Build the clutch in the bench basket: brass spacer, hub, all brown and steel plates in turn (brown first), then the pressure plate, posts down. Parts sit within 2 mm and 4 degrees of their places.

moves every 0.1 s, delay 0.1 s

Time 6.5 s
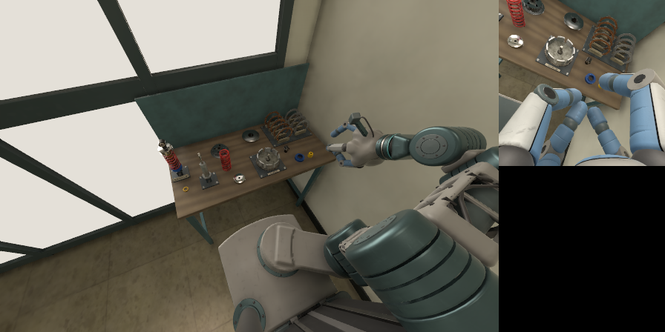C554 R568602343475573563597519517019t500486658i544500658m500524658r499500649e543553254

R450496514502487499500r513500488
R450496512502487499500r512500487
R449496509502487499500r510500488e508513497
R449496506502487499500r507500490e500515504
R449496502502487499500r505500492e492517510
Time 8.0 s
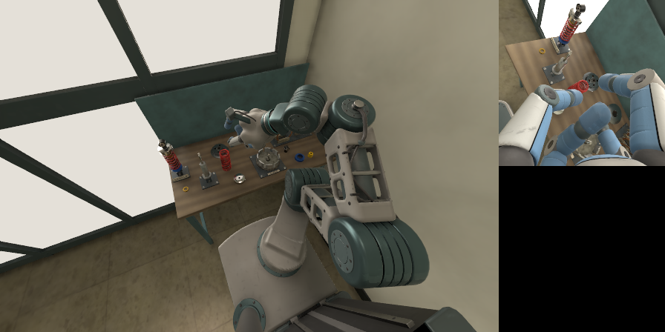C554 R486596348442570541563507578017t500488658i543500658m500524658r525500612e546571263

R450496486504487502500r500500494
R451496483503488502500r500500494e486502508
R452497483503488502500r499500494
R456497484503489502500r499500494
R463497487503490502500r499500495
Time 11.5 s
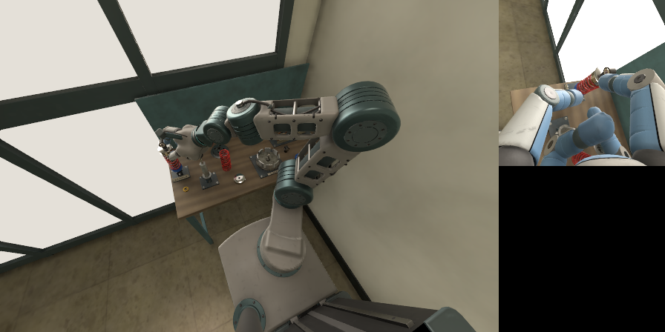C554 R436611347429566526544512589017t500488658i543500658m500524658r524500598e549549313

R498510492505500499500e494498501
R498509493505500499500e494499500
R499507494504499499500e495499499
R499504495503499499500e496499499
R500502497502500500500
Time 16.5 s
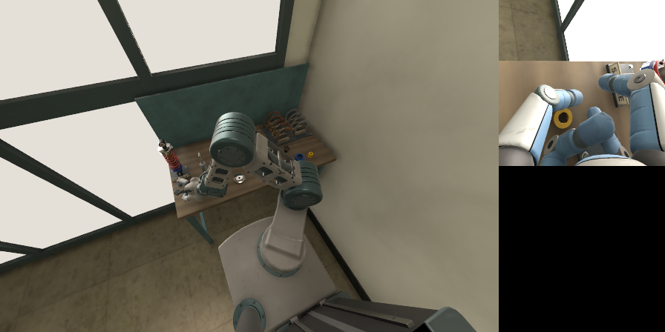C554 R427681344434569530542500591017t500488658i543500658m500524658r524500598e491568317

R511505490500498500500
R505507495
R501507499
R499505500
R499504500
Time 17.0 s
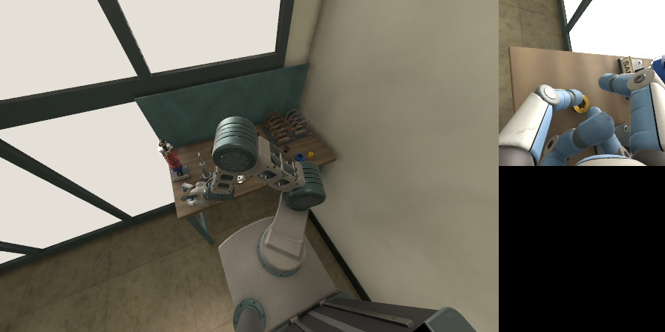C554 R432683339433569528539500592017t500488658i543500658m500524658r524500598e492569314

hold
hold
hold
Rm500493501
Rm500487496
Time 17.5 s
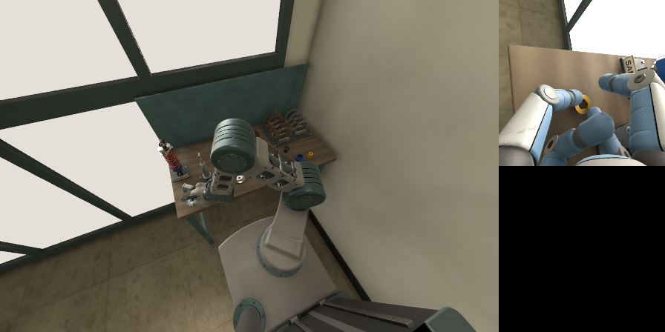C554 R431684339433569528539500592017t500488658i543500658m500524658r524500598e491570314

Rm500486495
Rm500484492
Rm500484491
Rt500503499m500484491
Rt500506498m500484491
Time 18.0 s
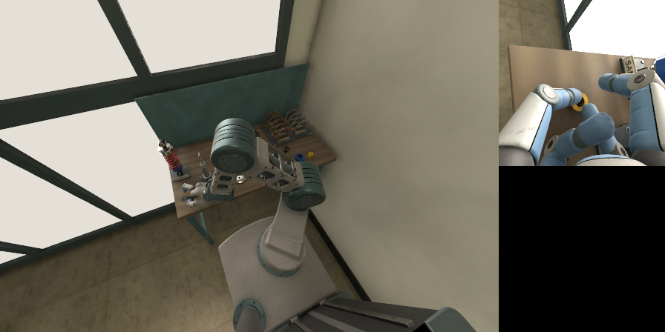C554 R431684339433569528539500592009t500485659i543500658m500513655r524500598e491570314

Rt500511495m500485490
Rt500515493
Rt500519490m500485491
hold
hold
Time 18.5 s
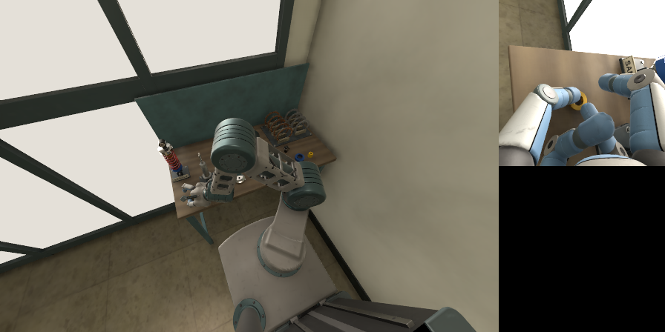C554 R431684339433569528539500592008t500484660i543500658m500511654r524500598e491570314

R500499501
R501496501
R501490500
R504484500500501500500
R513481500500503499500
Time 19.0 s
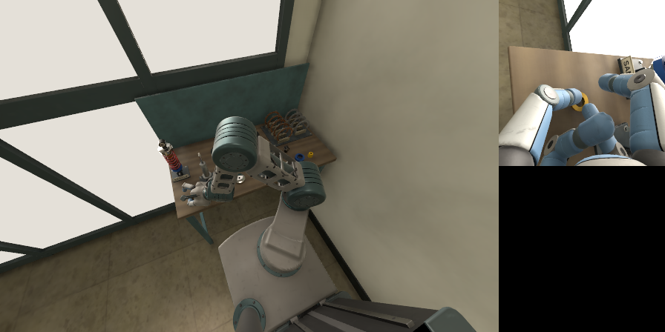C554 R432682339433569528539500592008t500487659i543500658m500514656r524500598e493568315

R523481501500504499500
R535483502500506500500e536486491
R545487504499509500500e544488489
R553489505499510499500e547490487
R554491506500510499500e546491485
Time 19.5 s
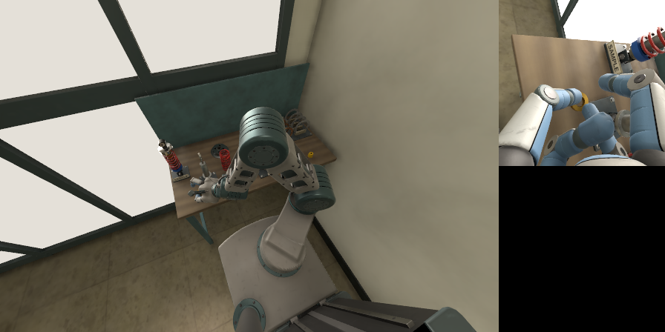C554 R446673341437570534548500588008t500487659i543500658m500514656r524500598e509561311

R553492509500510499500e544492486
R552491513500511500500e538490490
R551491518500511500500e537490493
R550492522500511500500e540492492
R551491523500511500500e541493490
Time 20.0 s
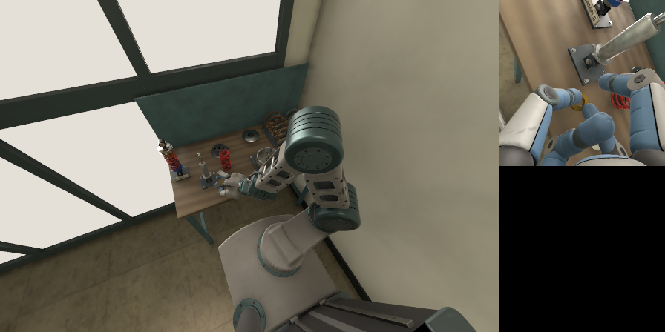C554 R474668346445570545563500577008t500487659i543500658m500514656r524500598e531555305

R551490523500511500500e538494489
R550490524500511500500e534494490
R549491525500511500500e530495491
R548491526500511499500e525499491
R546491529500511500500e522500490
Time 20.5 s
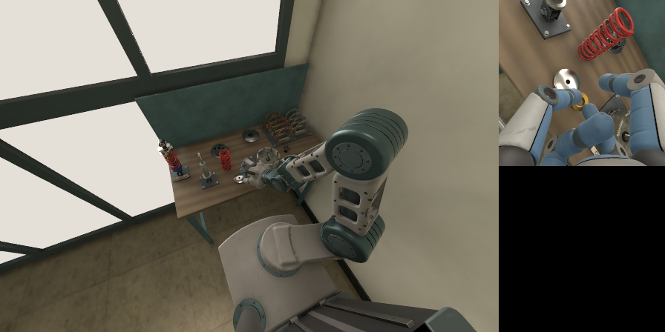C554 R501664359455570555578500563008t500487659i543500658m500514656r524500598e550553300

R544491533500511500500e518503493
R542492536501511500500e514505499
R538493537501510500500
R535495534501509501500
R528499528501507501500
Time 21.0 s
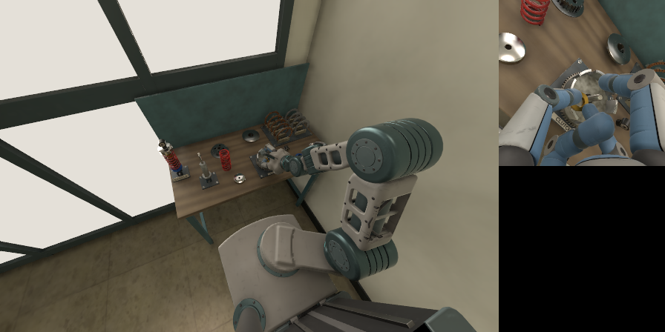C554 R524659377467569564588500547008t500487659i543500658m500514656r524500598e559554298

R520503520501506500500
R510505511
R505506505
R502504502500501500500
R500501500
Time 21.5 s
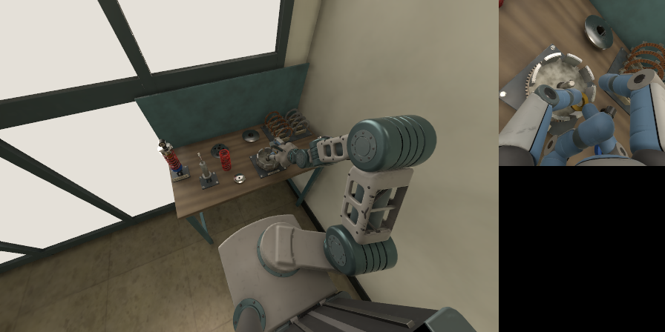C554 R534661386471569567592500540008t500487659i543500658m500514656r524500598e562556304

hold
hold
hold
R498501501
R496502502499500500500
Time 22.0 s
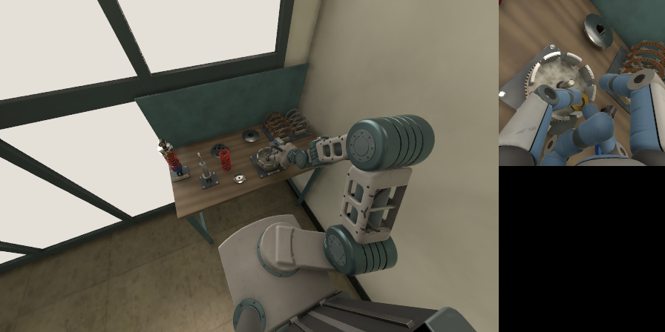C554 R534661386472569567592500539008t500487659i543500658m500514656r524500598e562556304

R492502505498500501500
R489503506
R488504506498500501500
R488504506498500501500
R490505505
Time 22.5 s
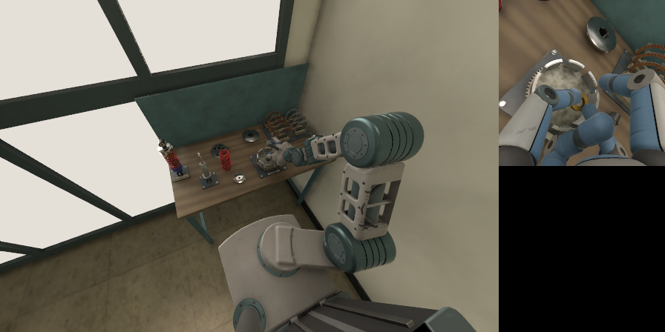C554 R529662388471570565592502539008t500487659i543500658m500514656r524500598e560557307

R494506503499500501500
R497506502
R499507501
R500505500
R500503500
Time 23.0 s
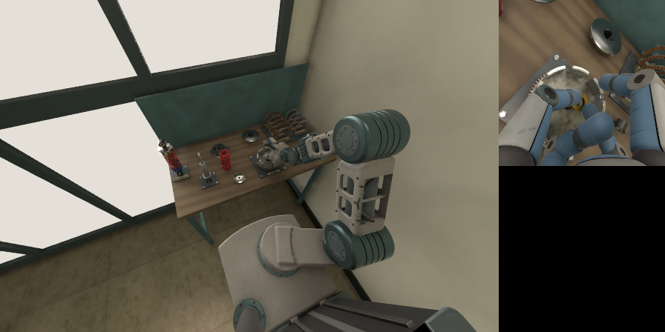C554 R526666390470571564592504539008t500487659i543500658m500514656r524500598e558559311

hold
R500501500
hold
hold
hold
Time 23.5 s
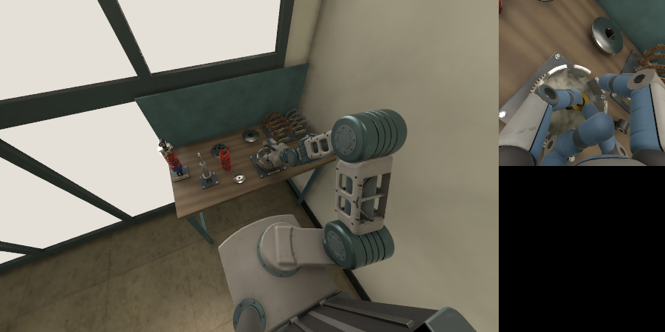C554 R526667390470571564592504539008t500487659i543500658m500514656r524500598e558559312

Rt500490498m500507500
hold
Rt500490498
Rt500487499m500507499
Rt500482501m500509500
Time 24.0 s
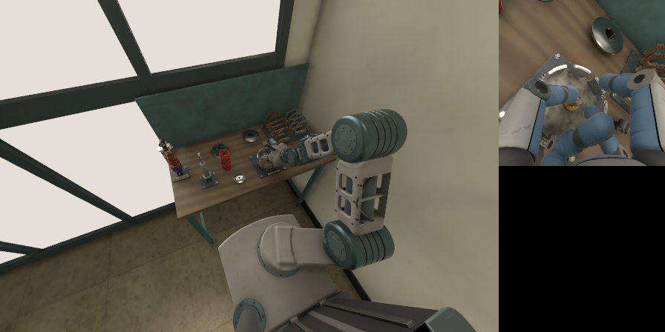C554 R526667390470571564592504539022t500478656i543500658m500519656r524500598e558559312

Rt500480502m500511501
Rt500477502m500513503
Rt500479501m500514503
Rt500485500m500514502
Rm500513501
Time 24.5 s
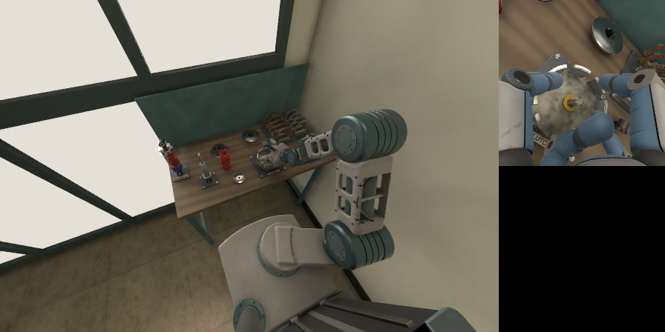C554 R526667390470571564592504539065t500450658i543500658m500533657r524500598e558559312

Rm500512500
Rm500512500
Rm500512499
R499498501m500510499
R498496502
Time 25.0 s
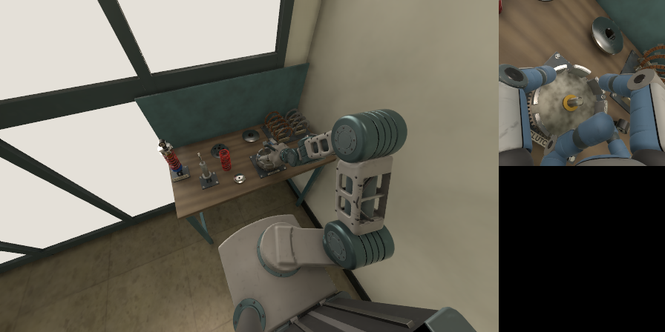C554 R526667390470571564592504539091t500442658i543500658m500551658r524500598e558559312

R494492506501499500500
R488489513501497500500
R480486521501496500500
R472485529502495500500
R465484531502493500500e490506515
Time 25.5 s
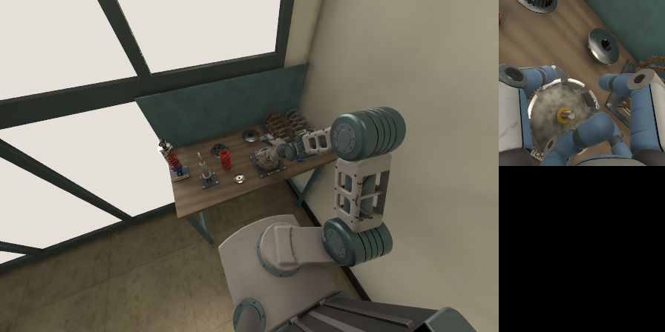C554 R521662395468570564591504542097t500442658i543500658m500558657r524500598e557559313

R461485529502493500500
R457485524502493500500
R453485520501493500500
R451487517500492500500
R452489514500492499500
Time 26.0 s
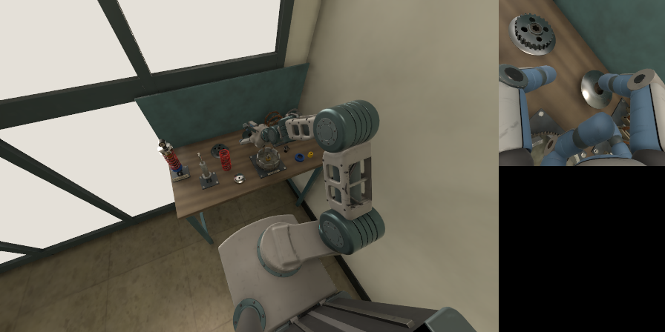C554 R502655408461568562585502552097t500442658i543500658m500558657r524500598e550561322

R453496510499493498500
R455506505496494496500
R457517500493494493500e472513520
R460528496490494491500e469517523
R463532493490495490500e466519523
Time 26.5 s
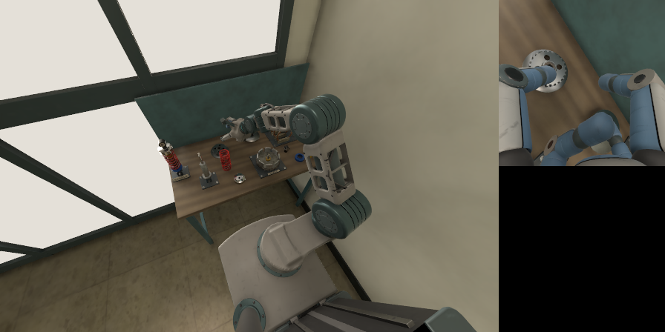C554 R475655413457574551577501563097t500442658i543500658m500558657r524500598e537565332

R468530494491496491500
R475524495493497493500
R484516496495498495500
R491509497497499497500
R496503499
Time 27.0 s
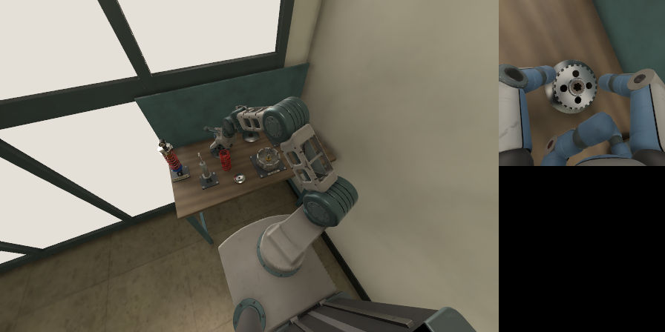C554 R461669410465586537573500569097t500442658i543500658m500558657r524500598e523573341

hold
hold
R499503502498499499500
R497508504496499497500
R494515507494500494500
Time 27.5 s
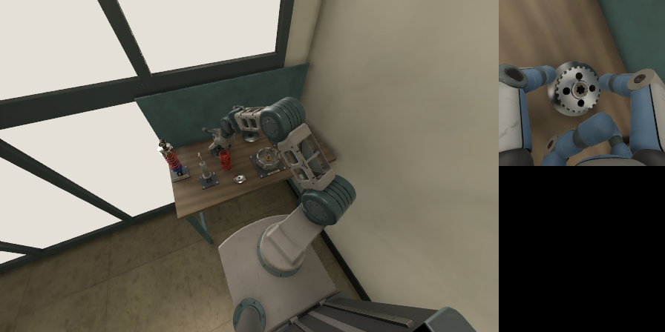C554 R459670410467588534572500569097t500442658i543500658m500558657r524500598e521574343

R492518508492500493500
R493518507493500493500
R496515506495500495500
R497511503
R498508502
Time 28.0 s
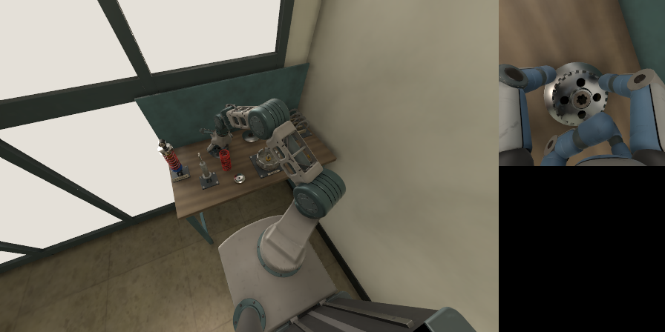C554 R457679413477594523572501569097t500442658i543500658m500558657r524500598e513581352

R499506501
R500503501
R500502500
hold
hold
